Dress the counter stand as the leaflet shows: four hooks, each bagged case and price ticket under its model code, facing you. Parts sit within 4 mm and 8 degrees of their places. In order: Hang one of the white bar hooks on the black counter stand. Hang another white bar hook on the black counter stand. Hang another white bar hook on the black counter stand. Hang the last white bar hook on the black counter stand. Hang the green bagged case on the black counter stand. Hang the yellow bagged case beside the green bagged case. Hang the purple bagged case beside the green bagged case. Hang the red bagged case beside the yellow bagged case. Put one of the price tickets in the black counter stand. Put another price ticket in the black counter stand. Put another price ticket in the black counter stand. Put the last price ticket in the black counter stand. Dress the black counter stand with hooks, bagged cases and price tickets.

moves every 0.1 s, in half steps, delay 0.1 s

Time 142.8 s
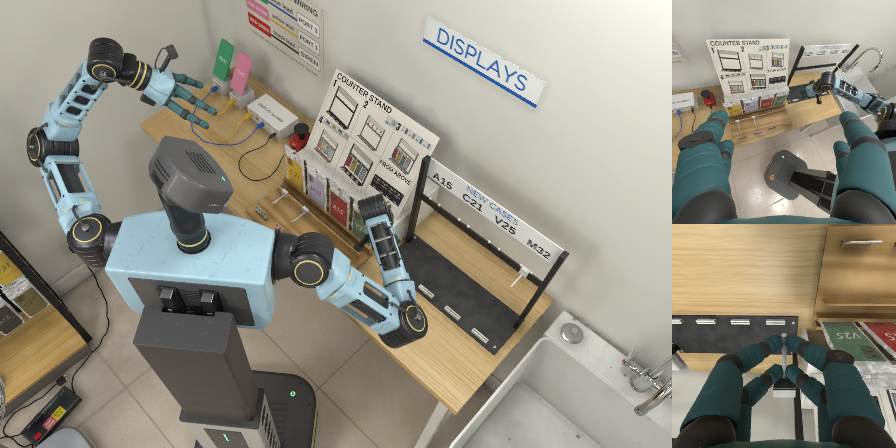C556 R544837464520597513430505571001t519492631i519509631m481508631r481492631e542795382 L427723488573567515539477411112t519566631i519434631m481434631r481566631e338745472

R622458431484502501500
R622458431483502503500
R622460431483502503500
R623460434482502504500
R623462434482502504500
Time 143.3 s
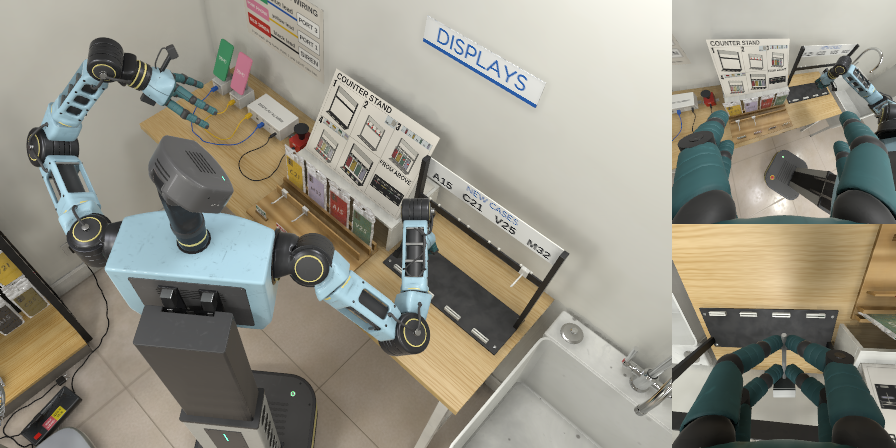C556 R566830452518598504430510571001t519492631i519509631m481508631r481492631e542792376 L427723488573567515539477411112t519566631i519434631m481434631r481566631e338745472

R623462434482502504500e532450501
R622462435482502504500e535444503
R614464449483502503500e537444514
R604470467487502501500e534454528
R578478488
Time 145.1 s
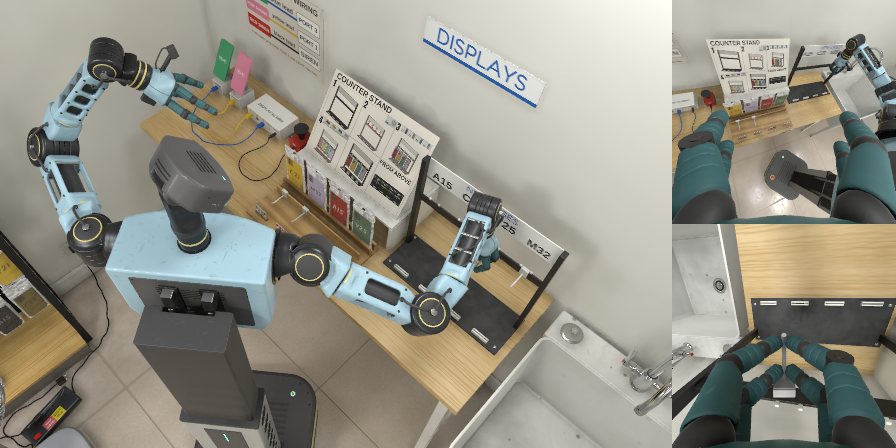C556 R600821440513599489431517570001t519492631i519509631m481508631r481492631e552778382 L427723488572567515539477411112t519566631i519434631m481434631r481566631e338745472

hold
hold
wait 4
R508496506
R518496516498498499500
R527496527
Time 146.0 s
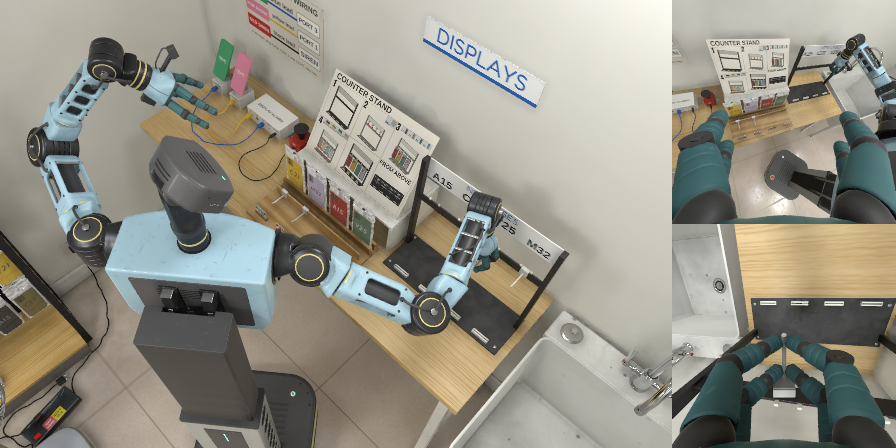C556 R600821441513599489431517570001t519492631i519509631m481508631r481492631e552778382 L427723488572567515539477411112t519566631i519434631m481434631r481566631e338745472

R531496532
R529496531
R527494527
R523496522
R519496519
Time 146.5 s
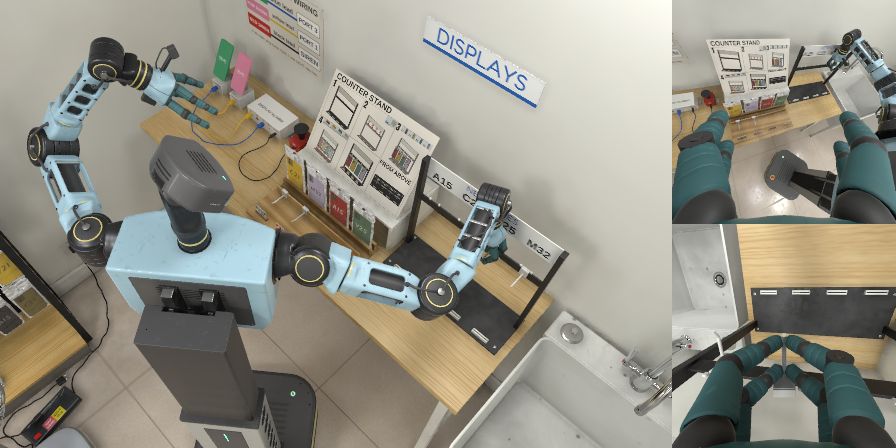C556 R607820447513598488430518569001t519492631i519509631m481508631r481492631e556772389 L427723488572567515539477411112t519566631i519434631m481434631r481566631e338745472

R512500511
R505502506
R500510500
R500516500
R501522498
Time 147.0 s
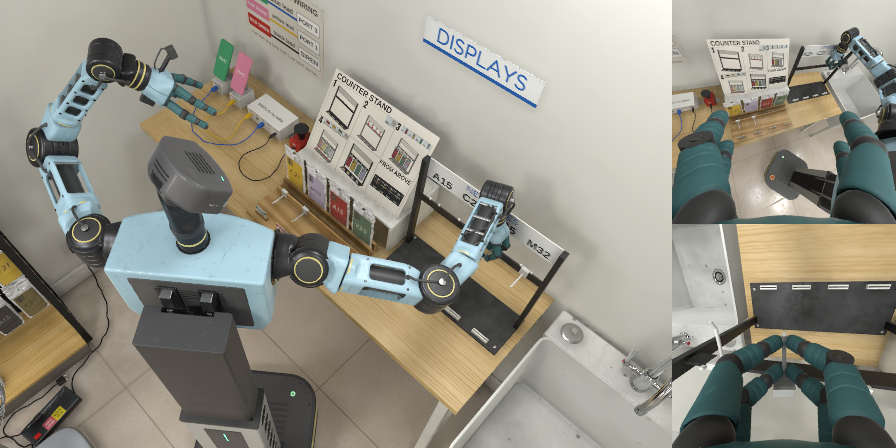C556 R608821449514598488430518569001t519492630i519509631m481508631r481492631e557769393 L426723487573567515539477411112t519566631i519434631m481434631r481566631e338745472

R501522498
R496516499
R492510501503500500500
R492504501504500501500
R494502501505500504500
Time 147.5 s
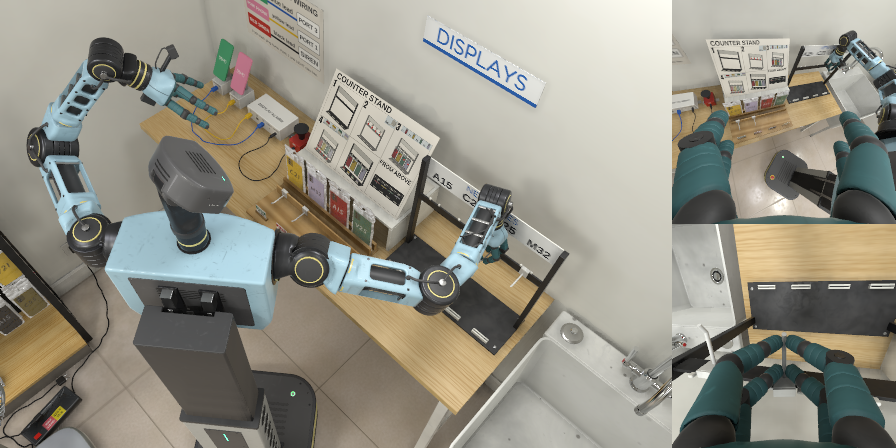C556 R608825449514598489430518569001t519492630i519509631m481508631r481492631e557770392 L427723488572567515539477411112t519566631i519434631m481434631r481566631e338745472

R496502499506500505500
R497502498506500505500
R497502498506500505500
R497502498505500506500i500494498m500494498r500507497
R497502498507500508500
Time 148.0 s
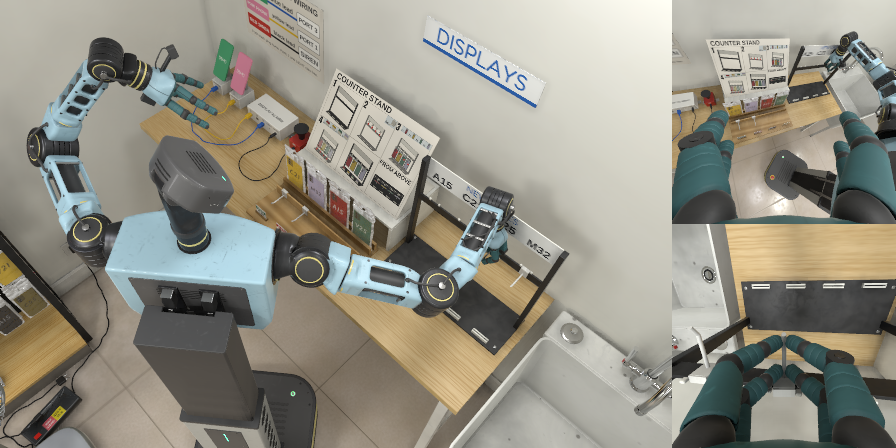C556 R608826449511599493430513570001t519492630i519509631m481508631r481492631e557771392 L427723488572567515539477411112t519566631i519434631m481434631r481566631e338745472

R497502498507500508500
R500502497506500505500
R498502499506500505500
hold
R497498498
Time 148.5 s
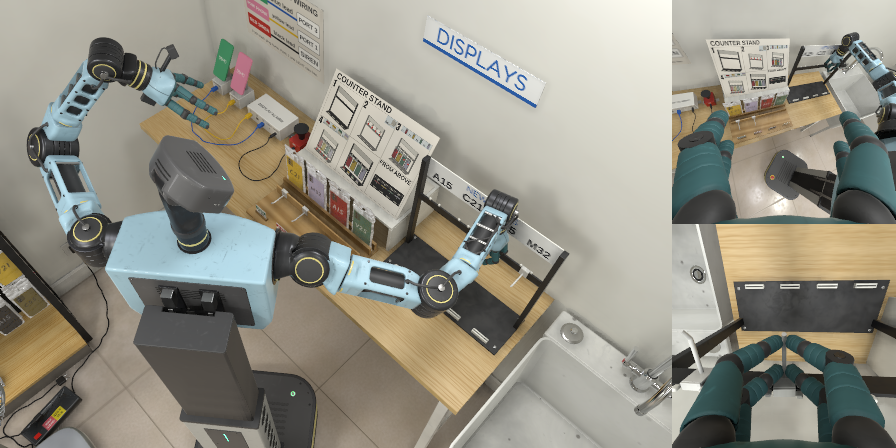C556 R608827450506600498429506570001t519492630i519509631m481508631r481492631e556772391 L427723488572567515539477411112t519566631i519434631m481434631r481566631e338745472

hold
hold
hold
hold
Rt500501500i500497499m500497499r500503499
Rt501500500i500499500m500499500r500501500
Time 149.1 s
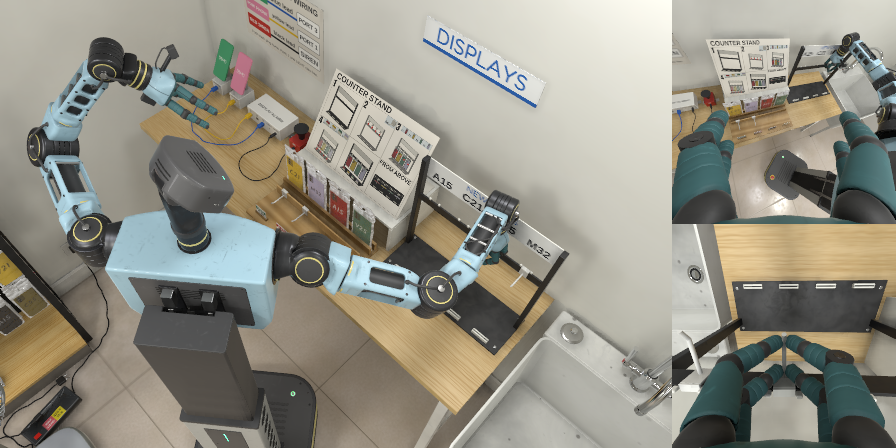C556 R608827450506600498429505570001t519492630i519509631m481508631r481492631e556773391 L427723488572567515539477411112t519566631i519434631m481434631r481566631e338745472

Rt500498500i500502500m500502500r500498500
Rt500496500i500504500m500504500r500496500
Rt500496500i500504500m500504500r500496500
Rt500497500m500504500r500496500
Rt500498500i500502500r500497500
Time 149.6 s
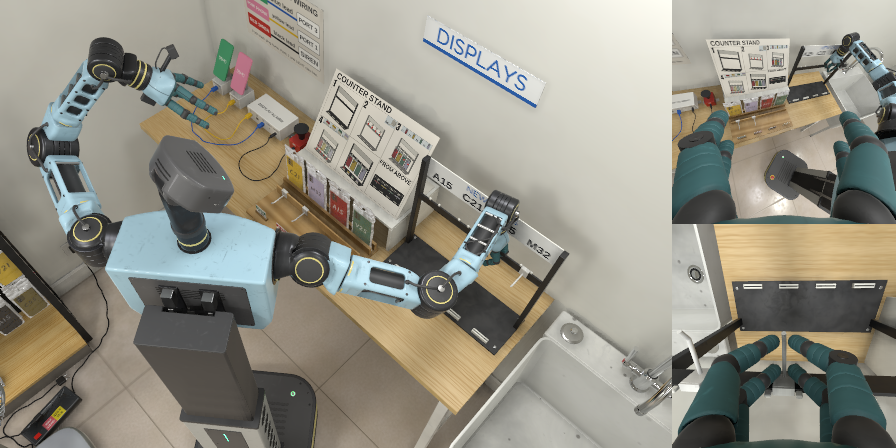C556 R608827450506600498429505570009t519487631i519513631m481512631r481488631e556773391 L427723488572567515539477411112t519566631i519434631m481434631r481566631e338745472

hold
R496490495
R493474492i500501500
R482464484503500500500
R466458468507498498500
R448466449512500494500
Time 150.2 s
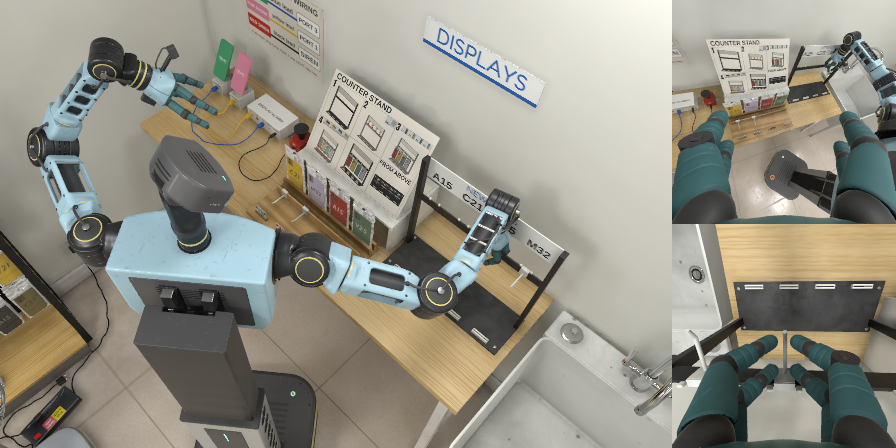C556 R607824449506600498429505570012t519486631i519514631m481514631r481486631e556773390 L427723488572567515539477411112t519566631i519434631m481434631r481566631e338745472

R433478429519500491500e442568406
R429486424519500491500e432566403
R438492430518500493500t500499500
R455494450512500494500
hold
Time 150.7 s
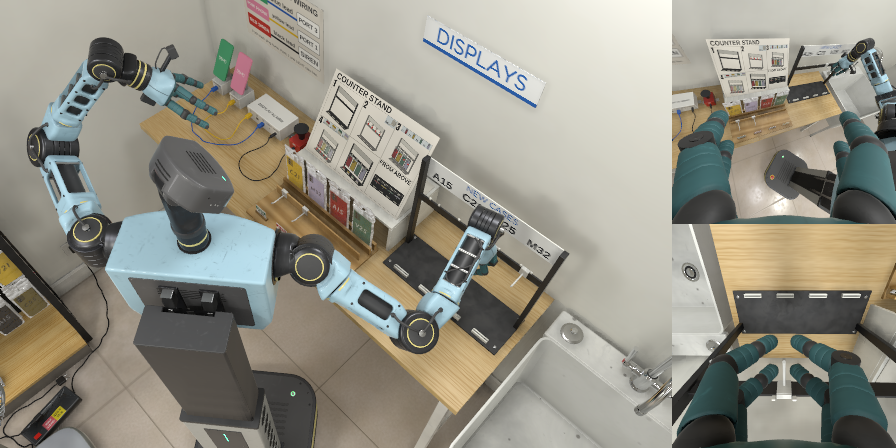C556 R596819438511599510429501570013t519486631i519515631m481514631r481486631e545786374 L427723487572567515539477411112t519566631i519434631m481434631r481566631e338745472

R488500489
hold
hold
hold
hold
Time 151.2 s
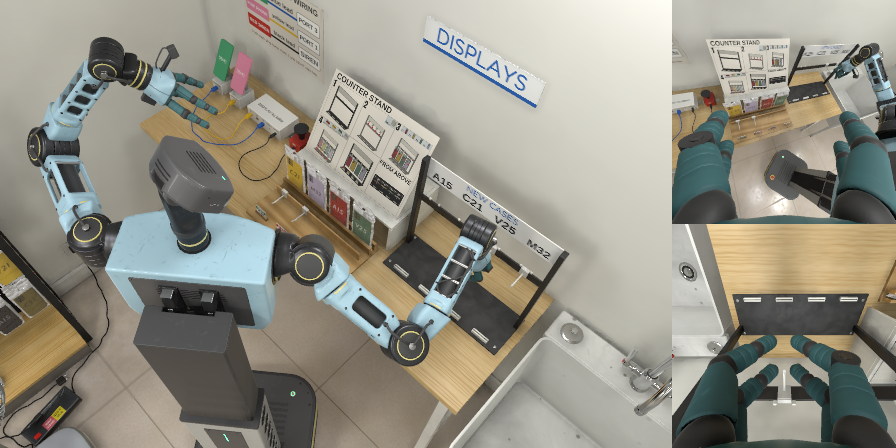C556 R593819435513598512429500570013t519485631i519515631m481514631r481486631e541788370 L427723488572567515539477411112t519566631i519434631m481434631r481566631e338745472

hold
B502503500
B507513501
B514527501
B521540501
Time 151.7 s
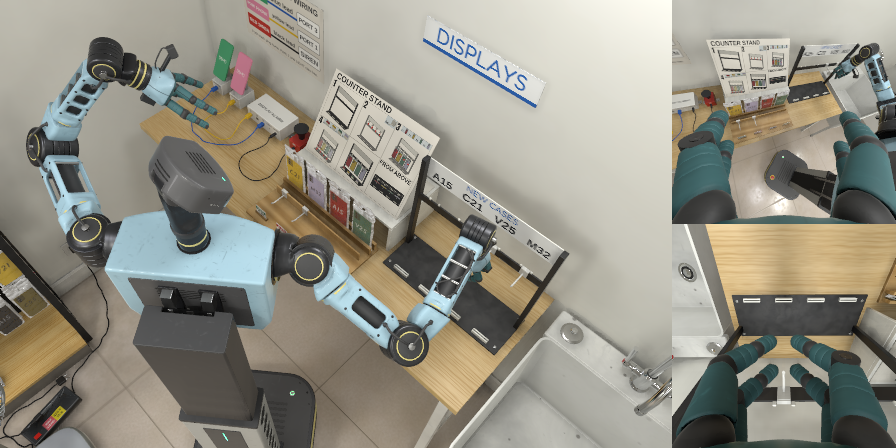C556 R592819435512598512429500570013t519485631i519515631m481514631r481486631e539788371 L426723488572568515539478411112t519566631i519434631m481434631r481566631e336745473

B526549501
B527553502
B526551502
B523543501
B517531500
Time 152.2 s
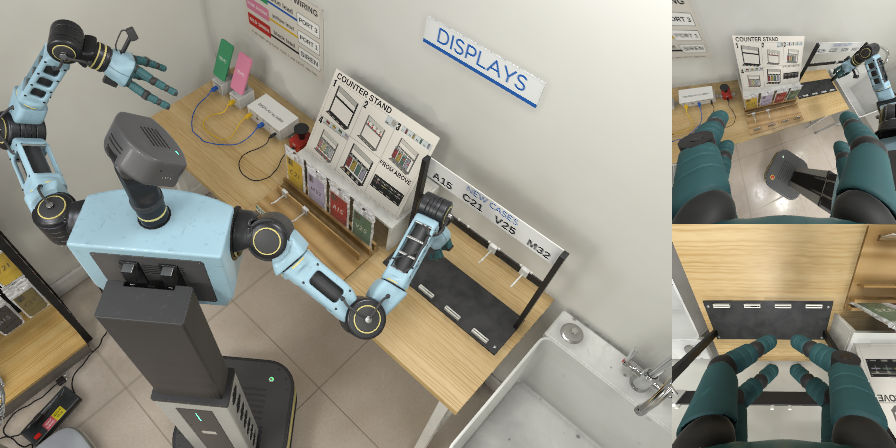C556 R567818452513598512429501570013t519485631i519515631m481514631r481486631e517788386 L400724505573567515540477411112t519566631i519434631m481434631r481566631e313745487

B509517500
hold
hold
hold
hold
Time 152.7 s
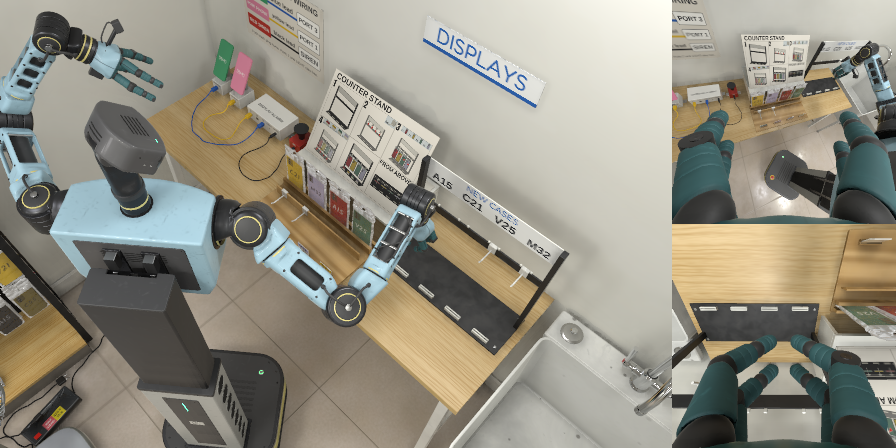C556 R560819456513598512429500570013t519485631i519515631m481514631r481486631e509788392 L394723508572567515540477411112t519566631i519434631m481434631r481566631e305744493

hold
hold
hold
hold
hold
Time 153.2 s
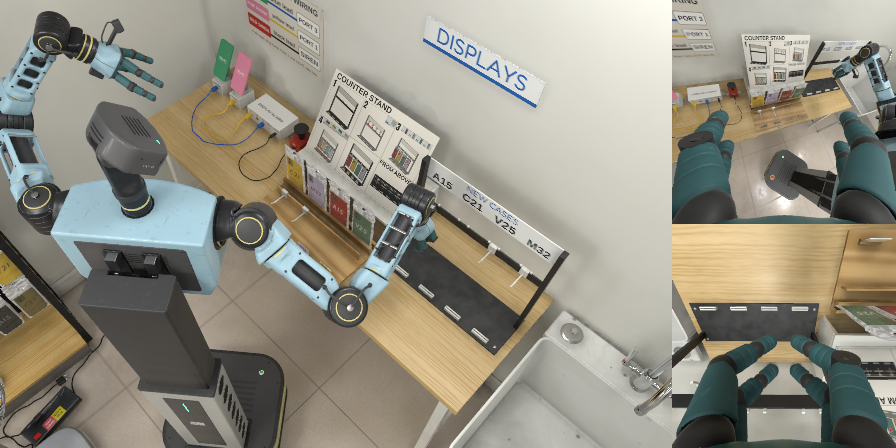C556 R560819457513598512429501570013t519485631i519515631m481514631r481486631e509788392 L393723509572567515540477411112t519566631i519434631m481434631r481566631e305745493

hold
hold
hold
R493500500
R478508506501500498500
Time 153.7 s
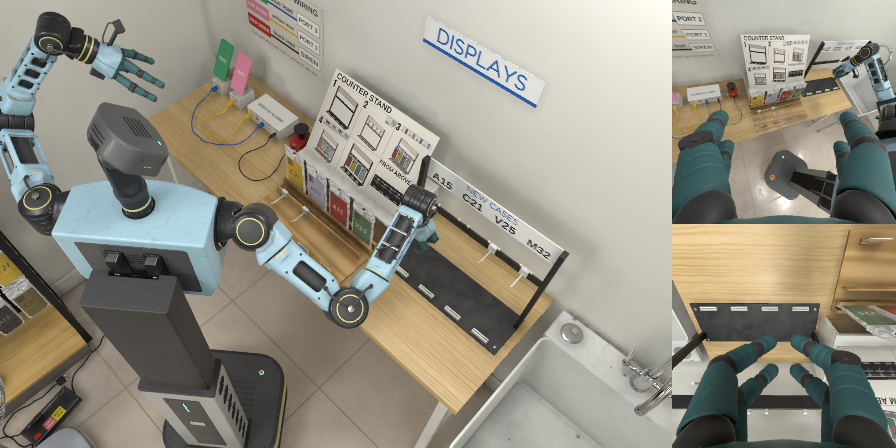C556 R560819457513598512429500570013t519485631i519515631m481514631r481486631e509788392 L394723509572567515540477411112t519566631i519434631m481434631r481566631e305745493

R458522516505500496500
R429538532506500495500
R405552544509500492500
R388560554509500492500
R380564561509502494500
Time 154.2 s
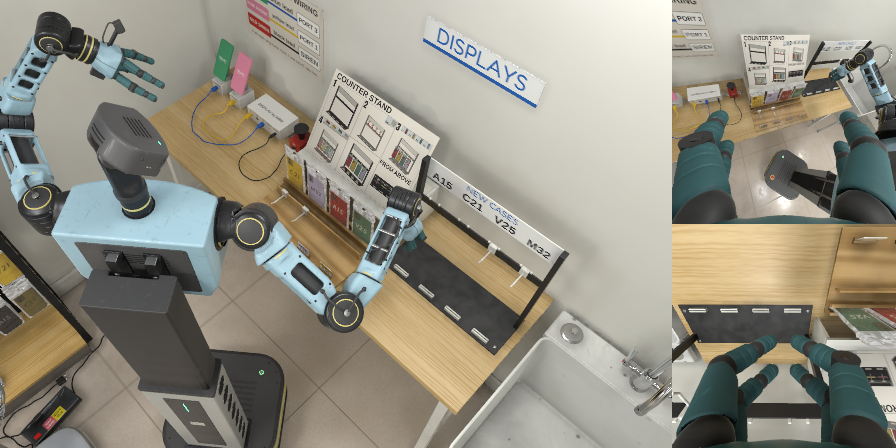C556 R552824461516598515429501570013t519485631i519515631m481514631r481486631e505792390 L394723509572567515540477411112t519566631i519434631m481434631r481566631e305745493

R380566565508500496500
R380564568
R382564569
R384562573502500501500
R386562577500500503500
